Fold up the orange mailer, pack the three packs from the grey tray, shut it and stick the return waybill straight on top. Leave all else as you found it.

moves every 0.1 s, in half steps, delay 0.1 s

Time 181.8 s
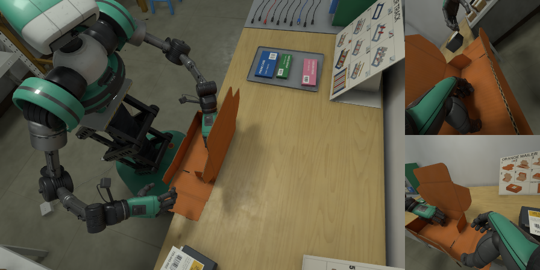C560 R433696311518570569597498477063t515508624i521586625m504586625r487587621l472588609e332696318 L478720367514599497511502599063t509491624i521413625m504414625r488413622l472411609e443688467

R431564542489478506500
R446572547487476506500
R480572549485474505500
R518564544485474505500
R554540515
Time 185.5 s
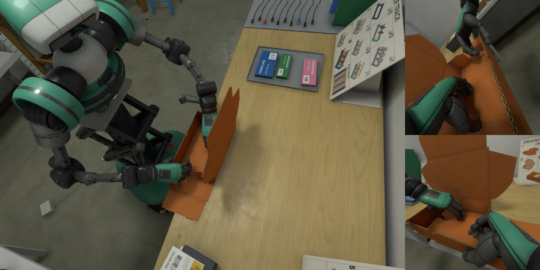C560 R448712343521571567595500470032t515515624i521561626m504562626r487563621l472564609e336704332 L478720367514599497511502599063t509491624i521413625m504414625r488413622l472411609e443688467

Ri500493499m500494500r500495500l500494500
Ri500493499m500494500r500495500l500494500
Ri500494500m500494500r500495500l500494500
Ri500496500m500494500r500495500l500495500
Rt500513499i500496498m500498499r500494500
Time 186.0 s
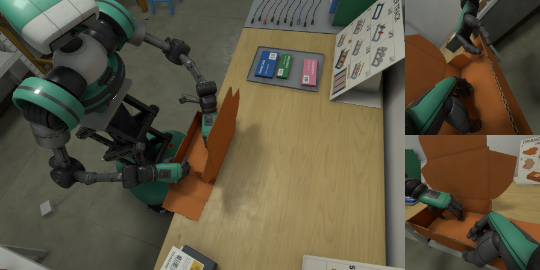C560 R449712343521571567595500470022t515515624i521552626m504552626r487555622l472554609e336704332 L478720367514599497511502599063t509491624i521413625m504414625r488413622l472411609e443688467

Rt501524496i500491496m501496497r500496500
Rt502533492i499488494m501494496r500494500l501496500
Rt503530491i499490495m500494497
R507500497t504525492i499492497m500494499
Ri499490496m500495499
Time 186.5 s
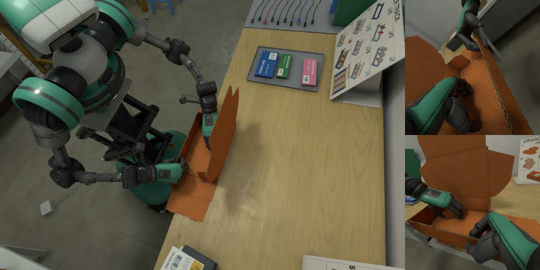C560 R448712343521571567596500470000t514531623i520544622m504545622r487548622l473550610e336704332 L479721367515599497510501600063t510491624i519412625m504414625r488413622l472411609e443688467

Rt504524492i498488495m500495499
Rt503525491
Ri497488494
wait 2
R508500489496498501500t502514496i499494497m501498499
R509498477491498502500t500501500i500501500m500501500
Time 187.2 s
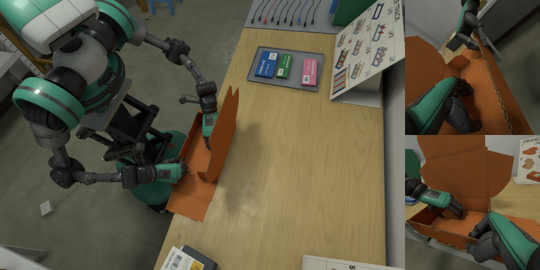C560 R448712342521571567595500470000t514530623i521542623m504543623r487547622l473549609e336704332 L479721367515599497510502600063t510491624i519412625m504414625r488413622l472411609e443688467

R509500465491494502500t500499500r500501500l500501500
R508500457494490501500t499500499i500502501m499502500r500502500l500502500
R504502450496486501500t498501499i500503501m499503500r500503500l500503500
R497502444493486503500t498503499i500503501m499503500r500504500l500504500
R485502442494486501500t498500499i500513502m498513502r499511500l499512500e503488474
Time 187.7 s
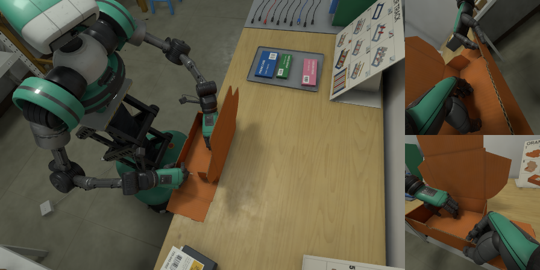C560 R448712334514575564598500478009t516520625i521544623m503546622r487550622l473552609e339702324 L479721367515599497509501600062t510490624i519411625m504414625r488413622l472411609e443688467

R474504444494488501500t498496499i501524503m498521503r500518501l500518500
R468506455496490501500t499489499i500529502m500524502r499523501l500517500
R468506467496492499500t500484500i500519500m500521501l499515501
R475508473494490487500t501484500i500520499m500518500r500515499l499520500
R481510472491488472500t501490501m502514500r501512499l500515499
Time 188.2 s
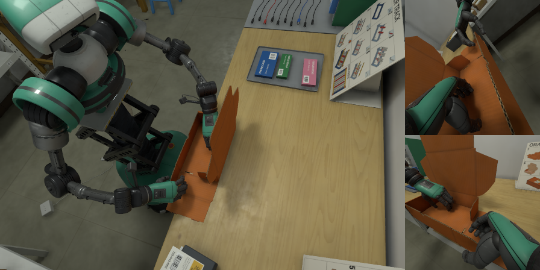C560 R441713323510578562599498487052t515508624i521574626m501575625r486575623l472576610e335699321 L479721367515599497510501600063t510491624i519412625m504414625r488413622l472411609e443688467

R483514470490486459500t500497501r501510499
R482516468488486455500t500502500i500503500l501502499
R482516466489486451500t500504500m501501500
R483516464489486451500t500505500
R483516464489486451500
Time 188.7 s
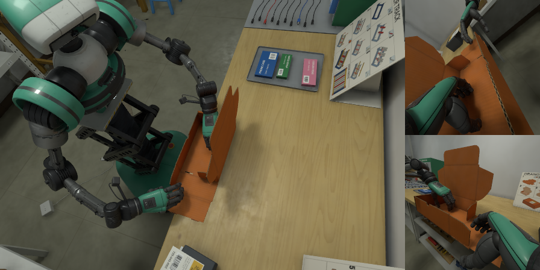C560 R437716315532576557592461500067t515504624i521586625m504586625r487587621l473588609e331702331 L479721367515599497510501600063t510491624i519412625m504414625r488413622l472411609e443688467

R482516466487484453500
R482516466487484453500
R483516464487484453500
R483518464489484451500
R485518464489484451500
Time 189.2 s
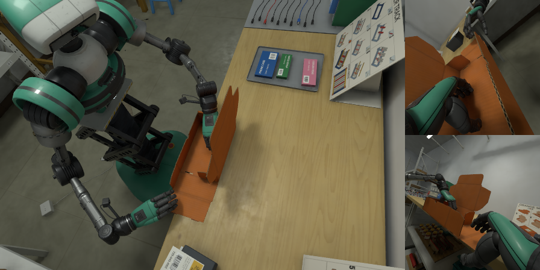C560 R432719306554563556567428516064t515507625i521586625m504586625r487587621l473588609e338705333 L479721367515599497510501600063t510491624i519412625m504414625r488413622l472411609e443688467

R485518464489486453500
R492516470488486459500
R526510491491488474500
R560502514496490489500
R561482522498492500500
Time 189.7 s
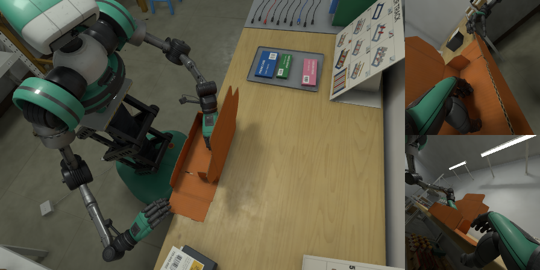C560 R431721300566547558538412528064t515507625i521586625m504586625r487587621l473588609e347705329 L479721367515599497510501600063t510491624i519412625m504414625r488413622l472411609e443688467

R538460516497492504500
R521432508495492505500
R519416508493492505500
R526412515491490502500
R532418523491484502500
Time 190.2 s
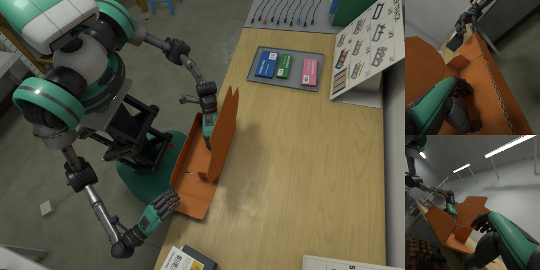C560 R440710304561550561537413534065t515506625i521586625m504586625r487587621l473588609e352705326 L479721367515599497510501600063t510491624i519412625m504414625r488413622l472411609e443688467

R539426530493480503500t500504500
R544434535493478503500t500505500
R549442542494476501500t500506500
R552448549494474499500t500506500
R552458555494476499500t500503500
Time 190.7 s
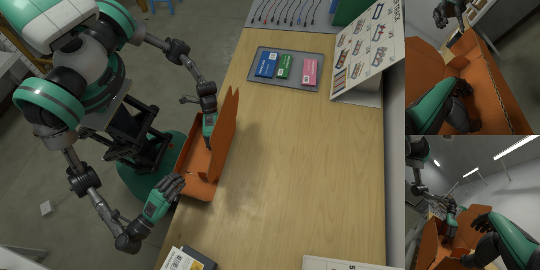C560 R450690314548556568530417547063t515508624i521586625m504586625r487587621l473588609e363701319 L479721367515599497510501600063t510491624i519412625m504414625r488413622l472411609e443688467

R552466559494480499500t500499500
R549474564494482497500
R548480568496486497500t500498500
R544490566498490500500
R539500561
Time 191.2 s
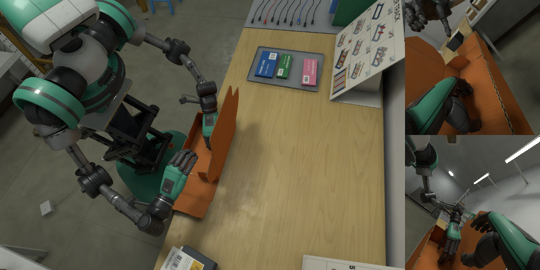C560 R461683330537558572521419555063t515508624i521586625m504586625r487587621l473588609e374699320 L479721367515599497510501600063t510491624i519412625m504414625r488413622l472411609e443688467

R530512553
R526520546
R521534539
R518542534
R510534520500500500500
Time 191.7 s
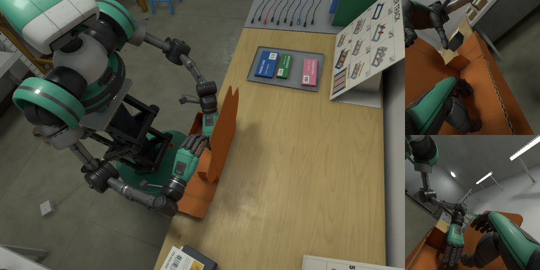C560 R467687343537559572520419555063t515508624i521586625m504586625r487587621l473588609e376701326 L479721367515599497510501600063t510491624i519412625m504414625r488413622l472411609e443688467

hold
hold
hold
R496484477t500506500i500495500m500494500r500494500l500494500
R487470453t500511500i500489500m500489500r500489500l500488500
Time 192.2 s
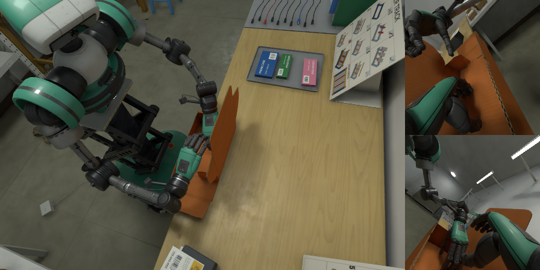C560 R467690344537558572520419555063t515508624i521586625m504586625r487587621l473588609e376702327 L479721367515599497510501600063t510491624i519412625m504414625r488413622l472411609e443688467

R479470431t500512500i500488500m500488500r500488500l500488500
R476486424t500511500i500488500m500488500r500488500l500490500
R476504424t500508500i500494500m500495500r500495500l500495500
R476516426t500503500i500495500m500496500r500495500l500496500
R476520424t500499500i500499500m500499500
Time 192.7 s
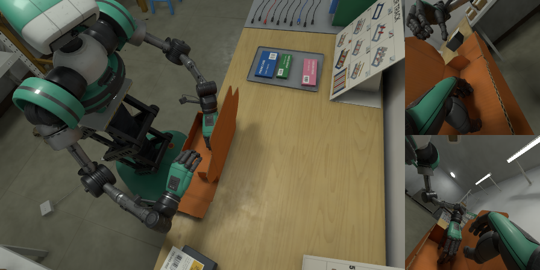C560 R461686327537558572520419555032t515523624i521570626m504570625r487571621l473572609e375698319 L479721367515599497510501600063t510490624i519412625m504414625r488413622l472411609e443688467

R474514415495500503500t500505499i500495499m500497499
R470498404480500508500t500502500i500499500m500499500e489456439
R469484400467500512500t500505499i500497500m500499500e479436419
R479484431474500509500t500499500i500502500e480448437
R494496470
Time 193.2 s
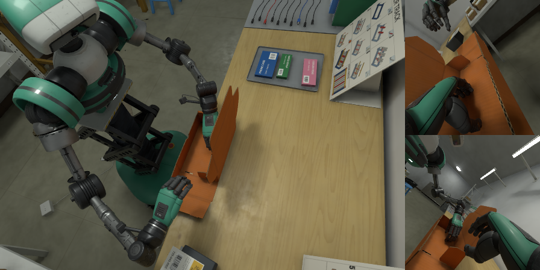C560 R453686304533571562524430567025t515527624i521566625m504568625r487569621l473571609e371687304 L479720367515599497510501600063t510491624i519412625m504414625r488413622l472411609e443688467

R503504496
hold
hold
R491508506501512515500t500494500i500506500m500507500r500507500l500507500
R477514514505522527500t500488500i500512500m500512500r500512500l500512500
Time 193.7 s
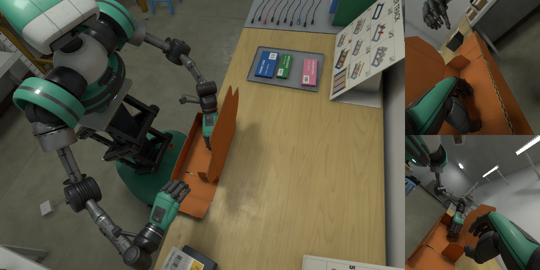C560 R452686304533572561527431567031t515524624i521570625m504570625r487570622l473572609e369687304 L479720367515599497510501600063t510491624i519412625m504414625r488413622l472411609e443688467

R463520521507530538500t500484500i500516500m500516500r500516500l500516500
R459524523508532540500t500488500m500512500l500509500
R453528521508534542500r500506500
R451532521508534542500l500502500
R447534522508534540500
